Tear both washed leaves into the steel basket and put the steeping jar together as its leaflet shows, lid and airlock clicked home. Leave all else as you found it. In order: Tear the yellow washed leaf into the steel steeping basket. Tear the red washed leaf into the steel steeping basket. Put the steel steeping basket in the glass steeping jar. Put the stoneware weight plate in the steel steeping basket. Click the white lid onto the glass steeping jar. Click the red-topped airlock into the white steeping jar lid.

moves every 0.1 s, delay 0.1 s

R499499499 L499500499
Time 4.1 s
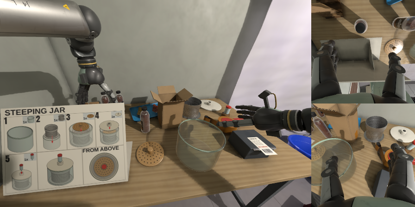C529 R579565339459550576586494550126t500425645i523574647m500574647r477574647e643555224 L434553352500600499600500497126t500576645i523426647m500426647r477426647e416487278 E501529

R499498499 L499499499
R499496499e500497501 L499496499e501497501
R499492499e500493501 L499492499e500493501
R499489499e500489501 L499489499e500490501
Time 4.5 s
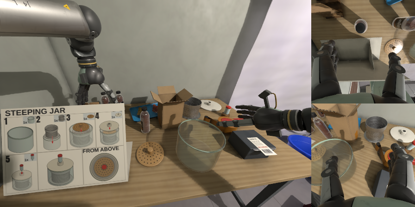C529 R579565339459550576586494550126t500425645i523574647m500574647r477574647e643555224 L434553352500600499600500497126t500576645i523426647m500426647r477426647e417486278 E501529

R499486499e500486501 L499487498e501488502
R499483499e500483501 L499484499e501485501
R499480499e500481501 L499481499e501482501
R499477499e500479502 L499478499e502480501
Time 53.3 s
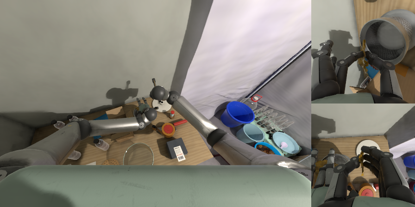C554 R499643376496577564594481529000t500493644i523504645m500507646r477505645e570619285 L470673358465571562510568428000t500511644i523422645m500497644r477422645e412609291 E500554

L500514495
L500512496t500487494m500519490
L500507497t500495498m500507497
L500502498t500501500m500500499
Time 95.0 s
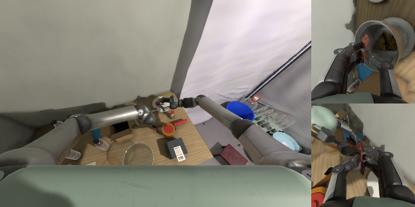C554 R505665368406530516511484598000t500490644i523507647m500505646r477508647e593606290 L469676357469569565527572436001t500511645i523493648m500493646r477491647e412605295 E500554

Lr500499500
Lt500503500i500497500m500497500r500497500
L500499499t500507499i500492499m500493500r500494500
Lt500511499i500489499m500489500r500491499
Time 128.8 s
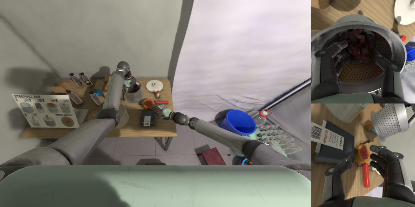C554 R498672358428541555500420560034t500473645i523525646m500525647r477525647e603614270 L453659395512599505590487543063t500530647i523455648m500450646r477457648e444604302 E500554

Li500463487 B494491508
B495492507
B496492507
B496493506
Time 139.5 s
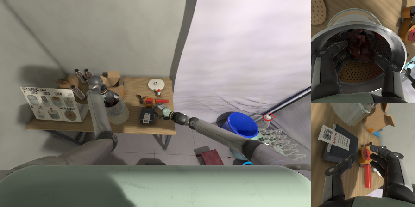C554 R498672359428541555500420560034t500473645i523525646m500525647r477525647e603614271 L417664366512599504594488533063t500530647i523455648m500450646r477456648e440622281 E500554

L500514498
L500518498
L500525498
L500531499
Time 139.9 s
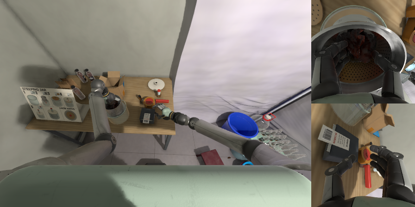C554 R498672359428541555500420560034t500473645i523525646m500525647r477525647e603614271 L417673365511599504594488533063t500530647i523455648m500450646r477456648e438624279 E500554

L500534499
L500534499
L500532499500500499500
L500527499
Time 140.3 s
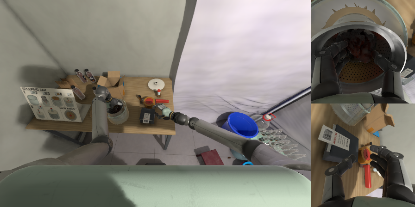C554 R498672359428541555500420560034t500473645i523525646m500525647r477525647e603614271 L417688366512599504594487533063t500530647i523455648m500450646r477456648e434624278 E500554

L500519498
L500512498
L501509499r500463487
L501507499
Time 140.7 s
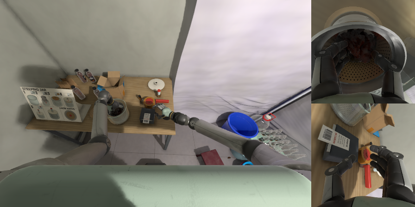C554 R498672359428541555500420560034t500473645i523525646m500525647r477525647e603614271 L417696365512599504594487533063t500530647i523455648m500450646r477456648e432624278 E500554

L500503499
L500503498
hold
hold
hold
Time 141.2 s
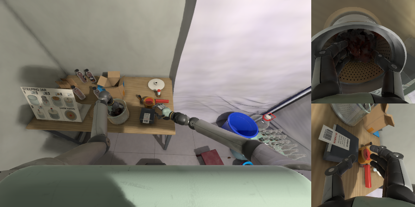C554 R498672359428541555500420560034t500473645i523525646m500525647r477525647e602614271 L416696366512599504594487533063t500530647i523456647m500450646r477456648e431624279 E500554

hold
hold
Lr500462487
hold
hold
hold
hold
Li500464487r500461487
hold
hold
Li500463488
Lr500462487
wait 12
L498502497t500518498i500483495m500502500r500482495
L497502497t500507498i500498498m500506500r500498498
Lt500504498i500505499m500509500r500505499
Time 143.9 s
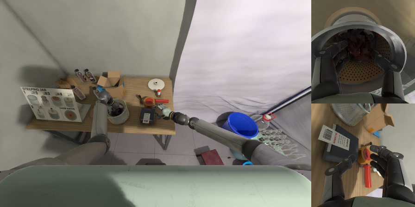C554 R498672359428541555500420560034t500473645i523525646m500525647r477525647e602614271 L416696366512599504594487533060t500529646i523457647m500452646r477458647e431624278 E500554

L498500497i500508499m500511500r500508499
L499494497t500505499i500505500m500511500r500505500
L499485498i500505500m500511501r500505500
L500474499501500500500i500505500m500505500r500503500
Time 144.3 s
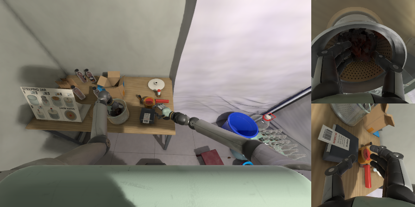C554 R498672359428541555500420560034t500473645i523525646m500525647r477525647e603614271 L415692365512599504594488533049t500532645i523465647m500466647r477466647e433624277 E500554

L501468498t500501500i500501500m500500501r500501500
L501466498i500503500m500502500r500502500
L500466499
L500467499
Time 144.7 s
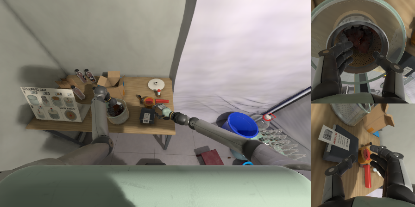C554 R498672359428541555500420560034t500473645i523525646m500525647r477525647e602614271 L416677365512599505594487533048t500533645i523468647m500468647r477468647e436625278 E500554

L499471498501500501500
L500479498504500502500
L502487496506500504500
L502490494510499506500
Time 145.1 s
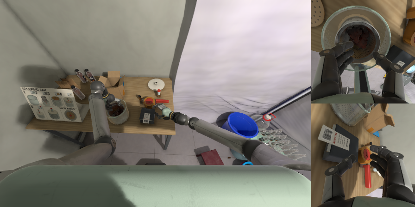C554 R498672359428541555500420560034t500473645i523525646m500525647r477525647e603614271 L416670365508599510594489532047t500533645i523468647m500468647r477468647e439626275 E500554

L502489493514498508500
L503489493516499509500
L503489493517499509500
L503489493517499509500
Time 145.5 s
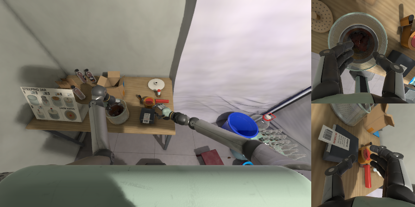C554 R498672359428541555500420560034t500473645i523525646m500525647r477525647e602614271 L417664363493593535594495532047t500533645i523468647m500468647r477468647e436632259 E500554

L503489493517499509500e457505462
L503489494516499509500e442498466
L503491494514499507500e435489474
L502494495511500505500e444484484
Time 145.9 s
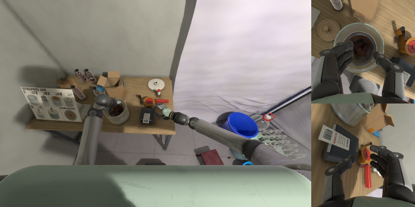C554 R498672359428541555500420560034t500473645i523525646m500525647r477525647e603614271 L418660361481582554594500533047t500533645i523468647m500468647r477468647e413631244 E500554

L501496497507500503500e463486493
L501498498504500501500
hold
L501499499
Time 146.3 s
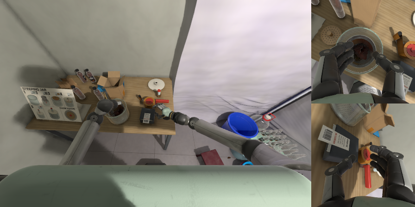C554 R498672359428541555500420560034t500473645i523525646m500525647r477525647e603614271 L419660360480579558594500533047t500533645i523468647m500468647r477468647e403627242 E500554

hold
R501498499t500498500i500502500m500502500r500502500 L501499498t500499500i500502500m500502500r500502500
R505495499498502500500t500495500i500506500m500506500r500506500 L505498496499502500500t500497500
R511491499496504501500t500491500i500509500m500509500r500509500 L510498493498505500500t500499500
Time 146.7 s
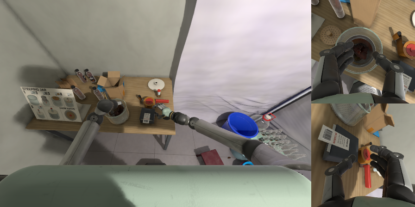C554 R500671359429543556502421562040t500471645i523528647m500528647r477528647e604613271 L420659359482579558595500531045t500532645i523470647m500470647r477470647e404628241 E500554

R520486499492507502500t500489500i500511500m500511500r500511500 L518497488497509500500
R528481500489509502500 L525496484496512500500
R533479500488511503500 L531495482496514500500
R535480500488513503500 L534495480496516500500
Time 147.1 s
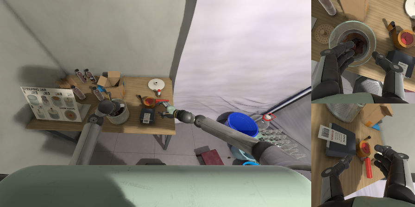C554 R512663360436549559515433572057t500462645i523537647m500537647r477537647e611609268 L432658353493583556599501512044t500532645i523470647m500470647r477470647e417633237 E500554

R535484500488514503500 L531495480496516500500
R535485501488514503500i500501500e519483494 L528496482497514500500
R535488501489514504500e518483494 L521497487498510499500
R534491501489515504500 L512498492499507499500
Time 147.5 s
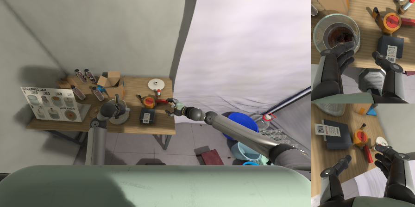C554 R526658360444556562532445578058t500461645i523538646m500537647r477537647e620602264 L442656347503584554600500495044t500532645i523470647m500470647r477470647e439635234 E500554

R533494500490515504500 L505499496499503500500
R534494500490516504500 L501500498
R534496500491516504500
R534497500492516504500
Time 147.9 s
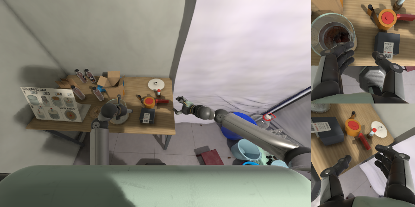C554 R543656361457562565556461573059t500461645i523538646m500537647r477538647e625596260 L444656346504585553600500492044t500532645i523470647m500470647r477470647e442635233 E500554

R534499500493516504500
R534499500493517505500
R534500500493517505500e509488494
R534500501494517505500e509488495
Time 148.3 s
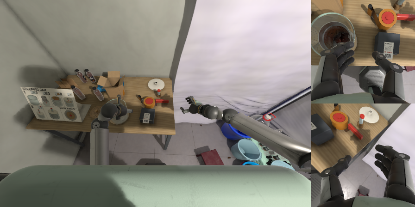C554 R557656361468566568573472562059t500461645i523538646m500537647r477538647e630591256 L444656346504585553600500492044t500532645i523470647m500470647r477470647e442635234 E500554

R534501500495517505500
R534501500496517505500
R534500500497518505500
R535500500497518505500
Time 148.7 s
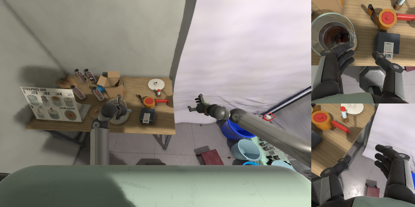C554 R572657362480569570589483542059t500461645i523538646m500537647r477538647e633587253 L444656346504585553600500492044t500532645i523470647m500470647r477470647e442635234 E500554

R534500500498518505500
R534499500499518505500
R534499500499518505500
R534498500500517505500e504491497
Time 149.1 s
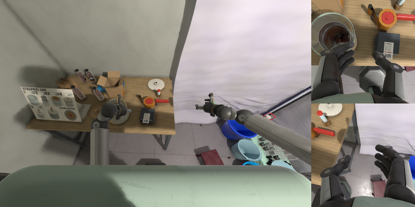C554 R590657363495569572599492514059t500461645i523538646m500537647r477538647e635583250 L444656346504585553600500492044t500532645i523470647m500470647r477470647e442635234 E500554

R532497500501517505500
R528496500501515505500e501499494
R521497500501511504500e498508491
R514498499501508502500e496512491
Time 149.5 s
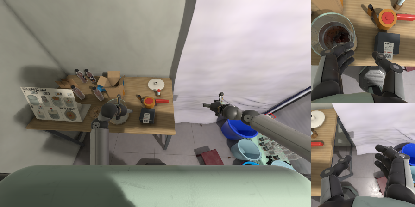C554 R601656363505568573600499494059t500461645i523538646m500537647r477538647e636582247 L443656346504585553600500492044t500532645i523470647m500470647r477470647e442635234 E500554

R507498499e496509494
R501498499500501500500
hold
hold
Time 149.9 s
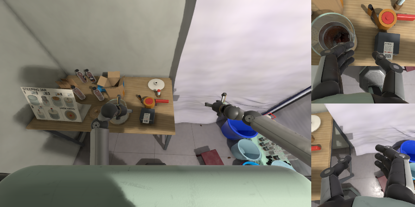C554 R603656363506568573600500492059t500461645i523538646m500537647r477538647e635584245 L444656346504585553600500492044t500532645i523470647m500470647r477470647e441635234 E500554

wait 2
R498498499
L498499499
R498498499
hold
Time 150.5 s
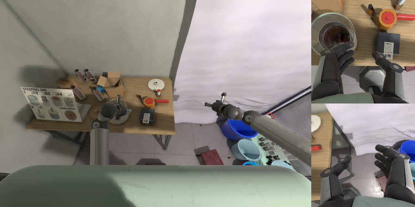C554 R602656363506568573600500492059t500461645i523538646m500537647r477538647e635585245 L443656346504585553600500492044t500532645i523470647m500470647r477470647e442635234 E500554

hold
hold
B502502502
B509508508
B519516517
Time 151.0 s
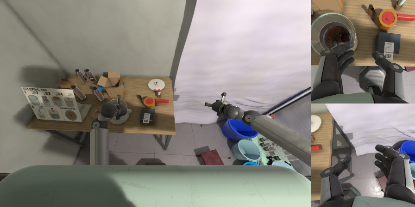C554 R602656364506568573600500492059t500461645i523538646m500537647r477538647e634585247 L443656347504585553600501492044t500532645i523470647m500470647r477470647e440635235 E500554

B528524525
B537531533
B542536538
B546540542
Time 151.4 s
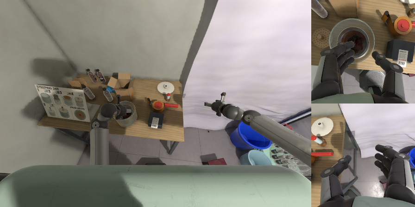C554 R602656364506568573600500492059t500461645i523538646m500537647r477538647e637585240 L443656346504585553600500492044t500532645i523470647m500470647r477470647e444635232 E500554

B547541543
B547541544
B544539541
B540535537
